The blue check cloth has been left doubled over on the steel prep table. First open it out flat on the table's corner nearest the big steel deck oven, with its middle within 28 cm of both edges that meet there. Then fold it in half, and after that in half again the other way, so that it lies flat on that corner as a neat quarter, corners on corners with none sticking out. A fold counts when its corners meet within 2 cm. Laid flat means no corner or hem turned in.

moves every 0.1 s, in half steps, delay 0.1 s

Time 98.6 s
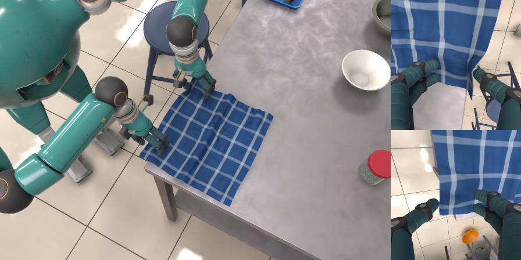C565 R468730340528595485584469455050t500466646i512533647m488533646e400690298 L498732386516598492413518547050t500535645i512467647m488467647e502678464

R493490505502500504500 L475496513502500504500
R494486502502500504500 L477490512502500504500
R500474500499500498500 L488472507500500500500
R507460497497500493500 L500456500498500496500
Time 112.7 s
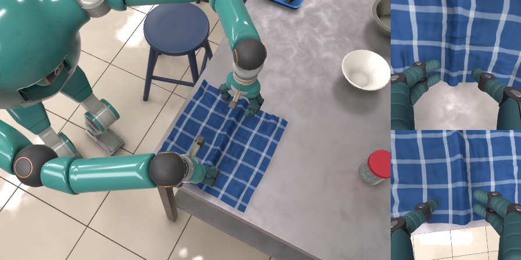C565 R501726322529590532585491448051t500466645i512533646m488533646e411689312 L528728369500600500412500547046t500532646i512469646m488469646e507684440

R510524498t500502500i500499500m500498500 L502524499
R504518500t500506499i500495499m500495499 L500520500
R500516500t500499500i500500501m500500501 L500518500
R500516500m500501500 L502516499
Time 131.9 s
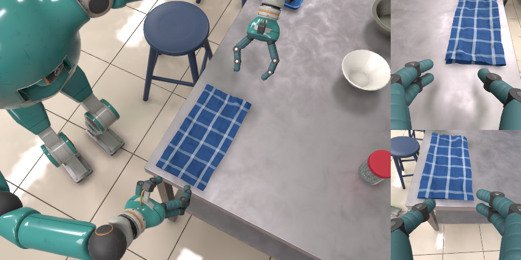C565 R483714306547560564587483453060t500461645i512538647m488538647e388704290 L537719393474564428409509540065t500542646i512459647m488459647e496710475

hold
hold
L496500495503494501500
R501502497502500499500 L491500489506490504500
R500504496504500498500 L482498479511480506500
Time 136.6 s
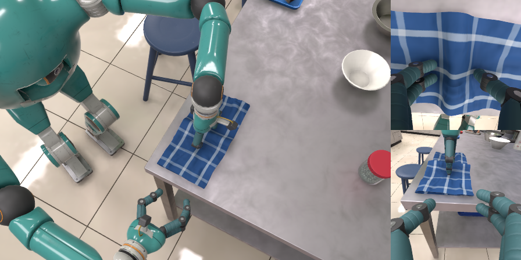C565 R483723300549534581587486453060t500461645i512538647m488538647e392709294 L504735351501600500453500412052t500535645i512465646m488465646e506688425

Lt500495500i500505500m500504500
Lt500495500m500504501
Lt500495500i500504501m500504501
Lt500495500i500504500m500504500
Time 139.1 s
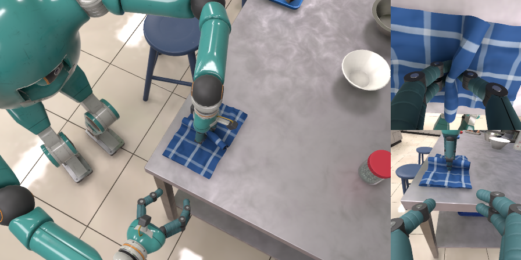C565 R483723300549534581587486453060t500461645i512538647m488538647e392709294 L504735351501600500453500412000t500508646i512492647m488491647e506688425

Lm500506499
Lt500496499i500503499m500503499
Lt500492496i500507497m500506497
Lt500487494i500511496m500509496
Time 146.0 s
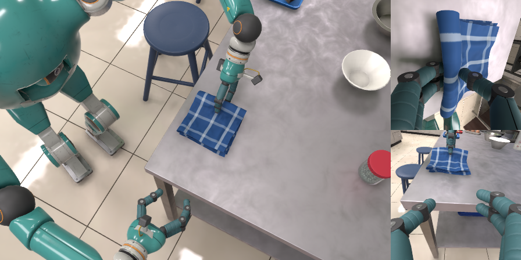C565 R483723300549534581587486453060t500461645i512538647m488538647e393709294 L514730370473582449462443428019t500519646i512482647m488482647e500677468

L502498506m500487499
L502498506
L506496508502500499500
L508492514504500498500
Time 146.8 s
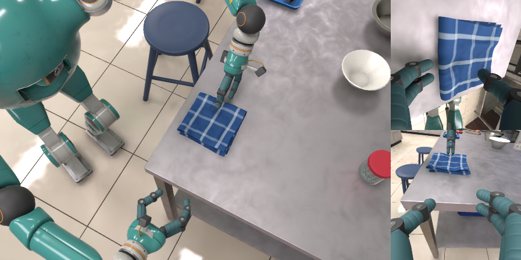C565 R483723300549534581587486453060t500461645i512538647m488538647e393709294 L518727376475584452461446425065t500541646i512460647m488459647e498675471

L500434500518500490500
L498432496518500492500
L496446495515500494500
L497466497509500496500
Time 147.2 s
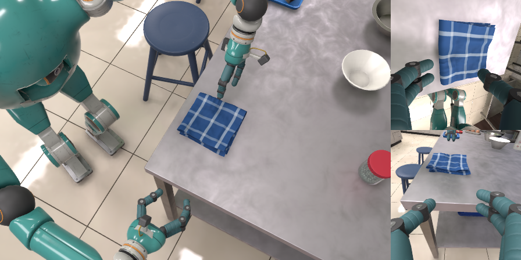C565 R483723300549534581587486453060t500461645i512538647m488538647e393709294 L518714378481591463458458420065t500541646i512460647m488459647e500674467

L499484498
L500496500502500499500
hold
hold
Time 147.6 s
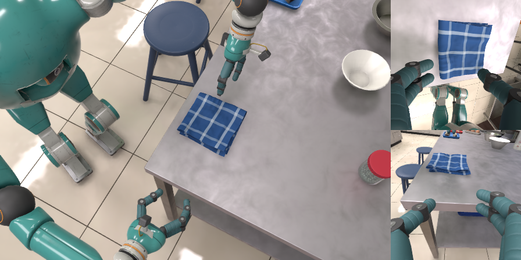C565 R483723300549534581587486453060t500461645i512538647m488538647e393709294 L518709377482593467457463418065t500541646i512460647m488459647e501673464

R496506502504504498500 L499502498499508498500t500509500i500492500m500492500
R493512503507508497500 L501506497500516496500t500514500i500486500m500487500
R484520504512514493500 L501510497503528492500i500488500
R479526507518520490500 L500514496504540490500
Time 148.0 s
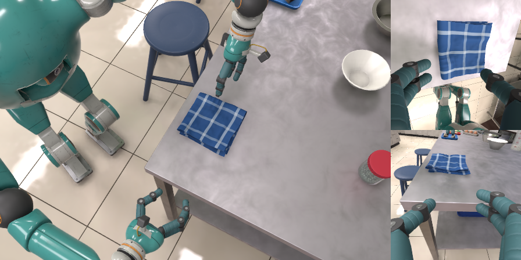C565 R482724300551531580586487450060t500461645i512538647m488538647e389714293 L518710377482593468452463420078t500549646i512453647m488453647e501674463

R473534507521524489500 L499516494505552485500
R472534510523524488500 L499520494505558485500e509504470
R471536508523524488500 L500520496505560485500e509504470
R473536507523526488500 L500520496506562482500
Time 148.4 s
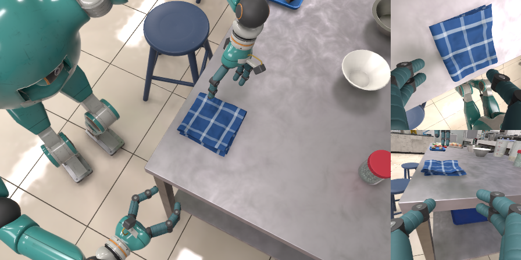C565 R477731301566516573575489435060t500461645i512538647m488538647e373733293 L518713376481596478423472443091t500555646i512447647m488447647e503676457

R473536509525526487500e432574535 L500522496506562482500
R473536509523524488500 L500520496506560482500
R477530508519520490500 L500520496506560482500
R481522506517516493500 L498520494504562483500
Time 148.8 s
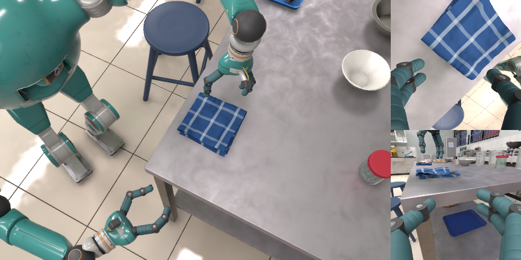C565 R472739303580498560560495420060t500461645i512538647m488538647e358749301 L518718376486598490403484484091t500555646i512446647m488447647e505678451

R489516505509510496500 L498520496505562485500
R494508502506506498500 L498520496506560484500
L498520496505552485500
R500502500 L499518498503540488500e501500497
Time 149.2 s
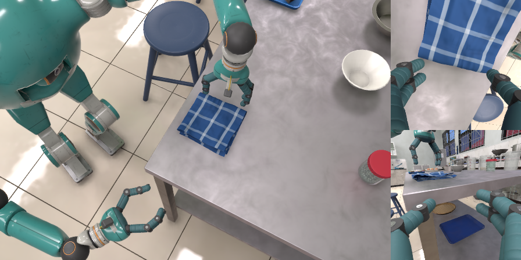C565 R469742303585490552553500415060t500461645i512538647m488538647e353756306 L518722375495600498405496529091t500555646i512446647m488447647e506680448

L499522498501524493500
L501530497
L500536500
L500534500
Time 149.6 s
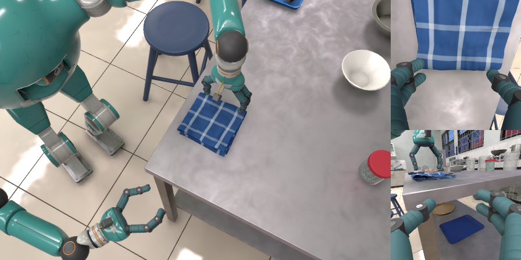C565 R469742303585490552552500415060t500461645i512538647m488538647e353756307 L518728374501600500412501548091t500555646i512446647m488447647e506681448

L500530500
L500526500
L500516500
hold
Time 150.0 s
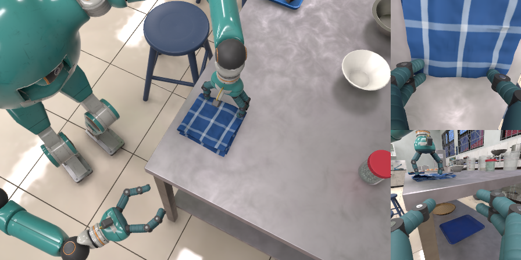C565 R469742303585490552553500415060t500461645i512538647m488538647e353756307 L518734374501600500412501548091t500555646i512446647m488447647e506683448

Lm500499500
hold
L500500500
L500482500
L501462502
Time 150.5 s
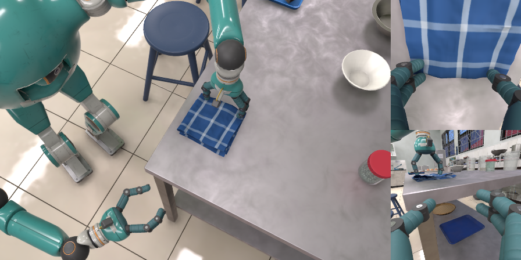C565 R469742303585490552553500415060t500461645i512538647m488538647e353756307 L518734375501600499412501548092t500555646i512446647m488446647e506683448

L501446506492496497500
L501440513484492494500
L503434523477488488500
L504430524474486485500
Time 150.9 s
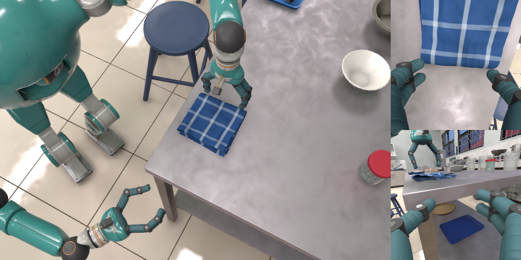C565 R469742303585490552553500415060t500461645i512538647m488538647e353756307 L519722376505600492410508544092t500555646i512446647m488446647e505679452

L502434525475488487500
L502444521478490490500
L502460514483492492500
L501476508490494496500
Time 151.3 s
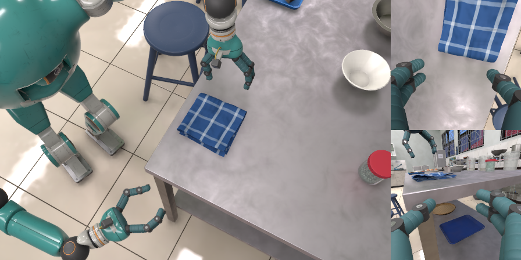C565 R469742303585490552553500415060t500461645i512538647m488538647e353756307 L520709381516595475409524533092t500555646i512446647m488446647e500672466

L502490504
hold
hold
hold
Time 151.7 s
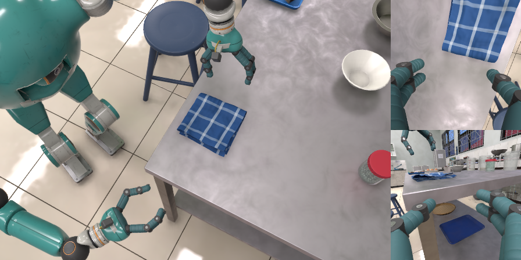C565 R469742303585490552553500415060t500461645i512538647m488538647e353756307 L520707382517595472408526530092t500555646i512446647m488446647e498671469

hold
hold
hold
hold
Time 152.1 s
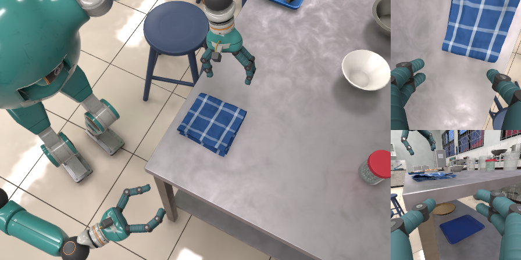C565 R469742303585490552553500415060t500461645i512538647m488538647e353756307 L520707382517595472408526530092t500555646i512446647m488446647e498671469

hold
hold
hold
hold
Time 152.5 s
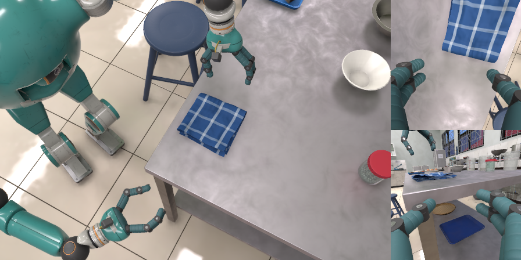C565 R469742303585490552553500415060t500461645i512538647m488538647e353756307 L520707382517595472408526530092t500555646i512446647m488446647e498671469

done
